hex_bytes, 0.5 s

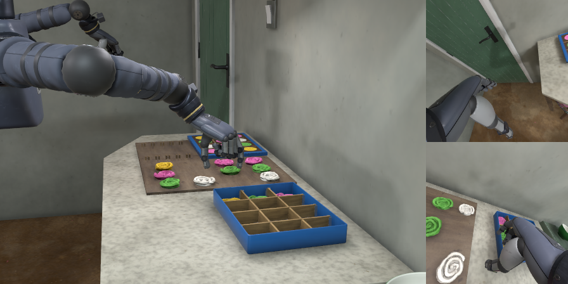R 24 351 1195, 7 99 8, 98 -5 -21, 44, tips 14 6 125, 15 87 125, 6 43 74, -10 41 66, -22 39 59. L -390 171 1908, 0 100 0, -68 0 -73, 96, tips 15 12 123, 21 -106 124, 4 -106 125, -13 -107 122, -28 -104 102. Base. Camera 436, 0 24 97, 100 0 0

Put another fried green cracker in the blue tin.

8C729282A86071A9E38A1800800800800800800800800800800800800800800800800800800800800800000800800800800800800800800800800800800800800800800800800
